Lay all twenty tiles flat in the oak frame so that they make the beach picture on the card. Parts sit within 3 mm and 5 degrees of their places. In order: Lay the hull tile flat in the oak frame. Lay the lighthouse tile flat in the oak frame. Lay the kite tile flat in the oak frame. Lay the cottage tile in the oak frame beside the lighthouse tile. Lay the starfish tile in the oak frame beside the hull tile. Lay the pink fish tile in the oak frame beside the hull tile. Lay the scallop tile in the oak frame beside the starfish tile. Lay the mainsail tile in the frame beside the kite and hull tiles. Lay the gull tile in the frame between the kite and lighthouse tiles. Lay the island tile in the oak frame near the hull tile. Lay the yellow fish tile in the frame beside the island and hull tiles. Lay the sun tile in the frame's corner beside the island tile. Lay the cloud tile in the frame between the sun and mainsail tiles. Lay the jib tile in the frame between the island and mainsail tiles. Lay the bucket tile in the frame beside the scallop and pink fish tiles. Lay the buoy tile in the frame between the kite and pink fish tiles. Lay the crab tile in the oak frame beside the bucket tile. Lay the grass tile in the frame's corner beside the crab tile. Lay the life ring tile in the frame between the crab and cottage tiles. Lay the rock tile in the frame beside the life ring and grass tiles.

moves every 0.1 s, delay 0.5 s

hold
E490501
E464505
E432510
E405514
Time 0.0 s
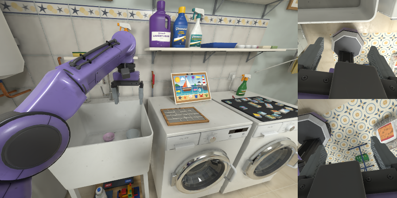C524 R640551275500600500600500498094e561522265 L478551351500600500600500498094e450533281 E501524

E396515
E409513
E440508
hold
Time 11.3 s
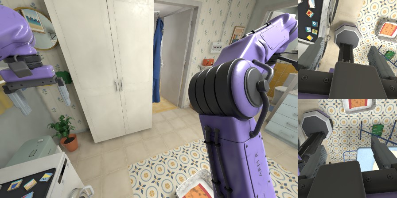C528 R594549341500600500587500550094e533520289 L416549323500600500587500550094e431531244 E470528

B556499488
B552499490
B548499491
B544499491
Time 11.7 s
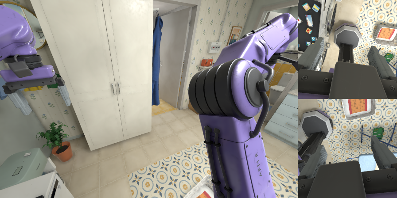C528 R594549341500600500587500550094e533520289 L416549323500600500587500550094e430531245 E470528

B540499492
B536500494
B531500495
B526500495
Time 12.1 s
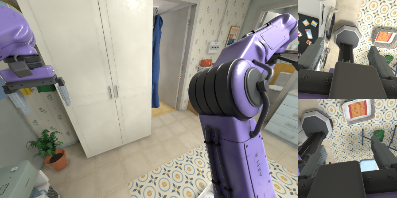C528 R594549341500600500587500550094e533520289 L416549322500600500587500550094e430531245 E470528

B521500495
B516500496
B510500497
B506500497
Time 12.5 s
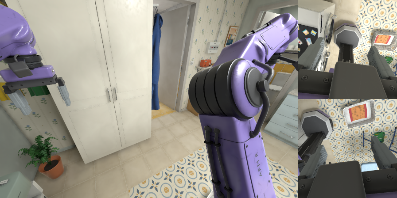C528 R594549341500600500587500550094e532520290 L416549322500600500587500550094e430531246 E470528

B502500501
B500500509
B499500521
L499500499 B500500533
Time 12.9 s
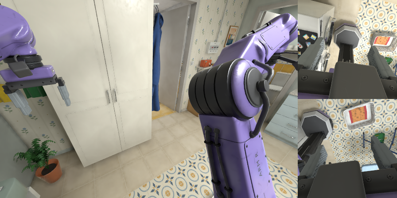C528 R594549341500600500587500550094e532520291 L416549322500600500587500550094e429531248 E470528

R497499501 B500500544
L497501499 B500500553
B500500562
B500500569
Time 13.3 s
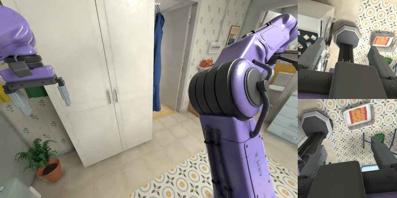C528 R594549341500600500587500550094e532520292 L416549323500600500587500550094e429531249 E470528

R499500499 L499499498 B500500575
B500500579
B500500582
B500500583
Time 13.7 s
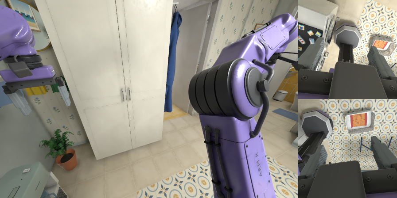C528 R594549342500600500587500550094e533520291 L416549322500600500587500550094e430530249 E470528

B500500582
B500500579
B500500575
B500500569
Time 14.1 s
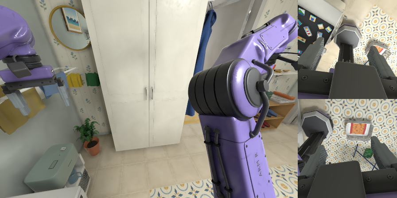C528 R594549342500600500587500550094e534520291 L416549322500600500587500550094e430530250 E470528

B500500561
B500500552
B500500543
R502500499 B500500533
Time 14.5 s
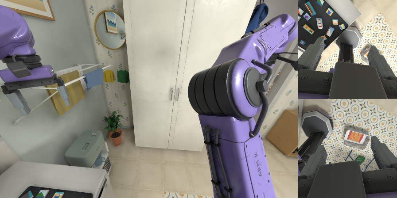C528 R594549342500600500587500550094e534520291 L416549322500600500587500550094e430530249 E470528

L501500501 B501500521
L502500501 B501500509
R502500500
hold
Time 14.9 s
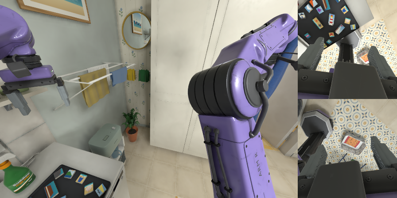C528 R594549342500600500587500550094e533520291 L416549322500600500587500550094e429530249 E470528

R502500499
hold
hold
hold
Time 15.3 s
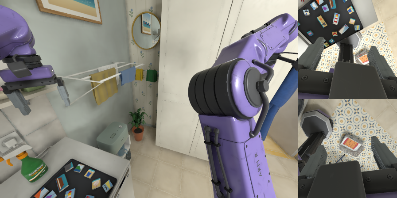C528 R594549342500600500587500550094e532520292 L416549322500600500587500550094e429530248 E470528

hold
hold
E505502
E523507
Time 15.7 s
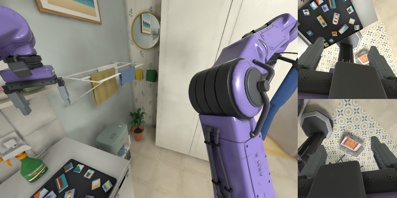C528 R594549341500600500587500550094e532520292 L416549322500600500587500550094e429530248 E470528

E552516
E585526
E616535
E640543
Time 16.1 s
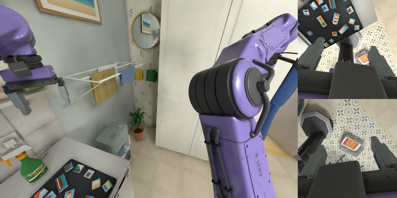C528 R594549341500600500587500550094e532520292 L416549322500600500587500550094e429530248 E470528

E656548
E661549
E657548
E641543
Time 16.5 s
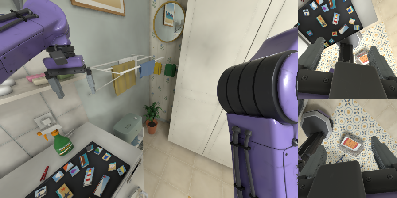C531 R612548324500600500594500535094e542519286 L433548335500600500594500535094e433529259 E480531

E617536
E585526
E550515
hold
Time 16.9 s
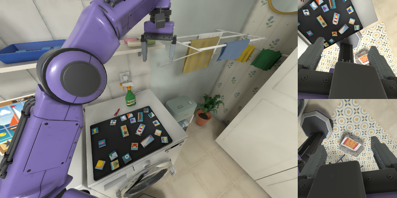C544 R648543231500600500594500467094e570514246 L518543353500600500594500467094e470524295 E520543

hold
hold
hold
hold
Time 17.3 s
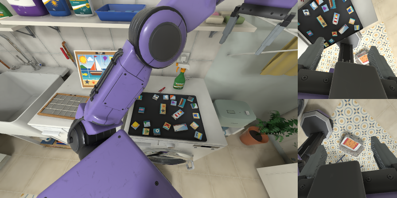C552 R633540163500600500568500427094e570511213 L574540332500600500568500427094e504521303 E547552

hold
L499501500
L498503500500499500500
L495509501499497501500
L491517502498494502500
L485530503497491503500
L481543503496488504500
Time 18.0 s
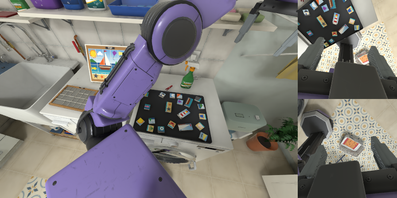C553 R629540156500600500564500424094e569510209 L579539328500600500564500423094e508521303 E550552

L478558504495486505500
L476570504494485505500
L475581504494484505500
L475587504494484505500
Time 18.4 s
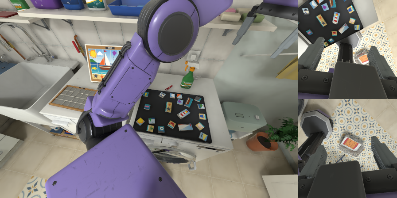C553 R629540156500600500564500424094e569510209 L578541328499600500566500424094e505519303 E550552

L475588504493484505500
L475585503493485504500
L476575503493485503500
L477564503494485503500e499507517
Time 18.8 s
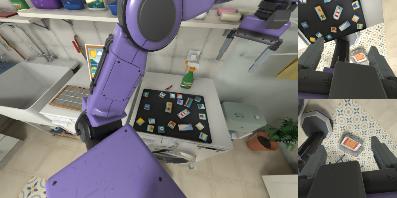C553 R629540156500600500564500424094e569510209 L572558330495600494576500435094e497514303 E550552

L480549503495487503500
L484536502496490502500
L489523501497493501500
L494513500
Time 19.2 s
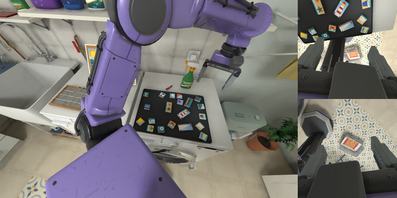C553 R629540156500600500564500424094e569510209 L564585331491599485586500449094e494513306 E550552

hold
hold
hold
hold
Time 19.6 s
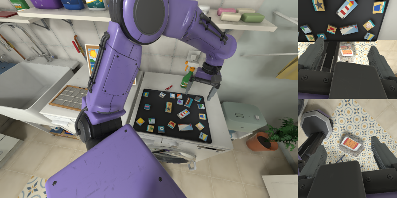C553 R629540156500600500564500424094e569510209 L558603331491597478593500462094e494515311 E550552

Le495503509
Le487508524
Le479515538
Le475521546
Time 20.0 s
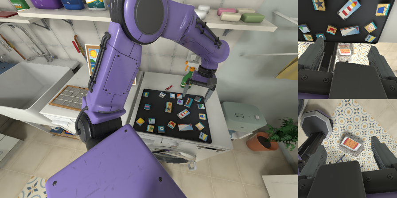C553 R629540156500600500564500424094e569510209 L556606332491597476594500465094e493516312 E550552

Le475527548
Le477532546
L500500500500499500500e480536544
Le482540541
Le485543537
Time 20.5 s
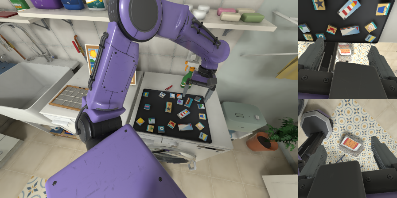C553 R629540156500600500564500424094e569510209 L556606331491597476594500465094e490517318 E550552

L500500501500500500500e488545533
Le491547529
Le493547525
Le495547521
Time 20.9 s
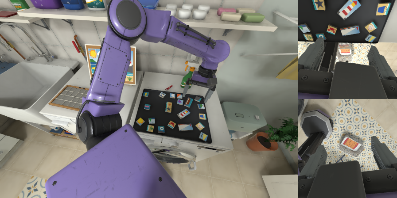C553 R629540156500600500564500424094e569510209 L556606331491597476594500465094e483526332 E550552

Le498545517
L499500501e498535512
hold
hold
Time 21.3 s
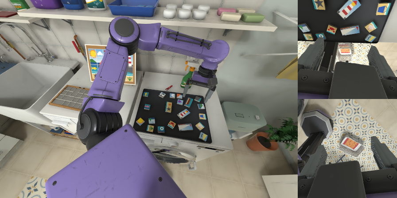C553 R629540156500600500564500424094e569510209 L556606331491597476594500465094e479540343 E550552

L500500500
hold
hold
hold
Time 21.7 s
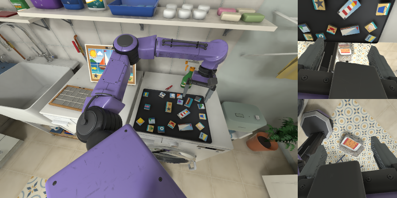C553 R629540156500600500564500424094e569510209 L556606331491597476594500466094e477554349 E550552

L501502501500500500460
L502505504501501499460
L505516510503502499460
L509528519505504498489
L515546530508507497500e511523502
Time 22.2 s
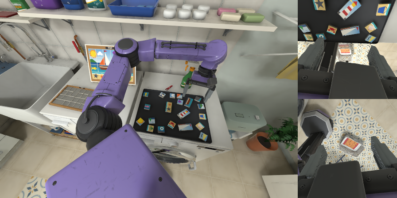C553 R629540156500600500564500424094e569510209 L556606332491597476594500466094e477556350 E550552

L520559539511509495500e514531502
L523569545513511494500e515535501
L524570547513511493500e514538500
L521563542512510493500
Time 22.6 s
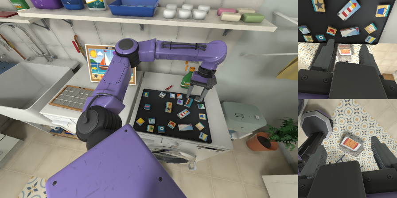C553 R629540156500600500564500424094e569510209 L557608333491597477594500465050e478557350 E550552

L517552534510508494500
L512536524507506496500
L508522514505504497500
L504510507
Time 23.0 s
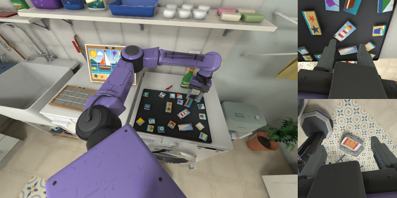C553 R629540156500600500564500424094e569510209 L562624343493599487590500457047e482565350 E550552

hold
hold
L500500501
hold
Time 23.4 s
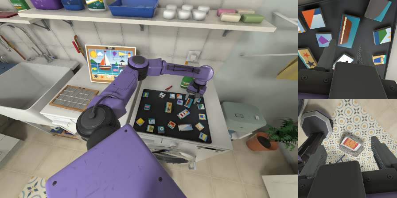C553 R629540156500600500564500424094e569510210 L568642355498600498586500449047e486574349 E550552

hold
L500502500
L500505500
L500509500
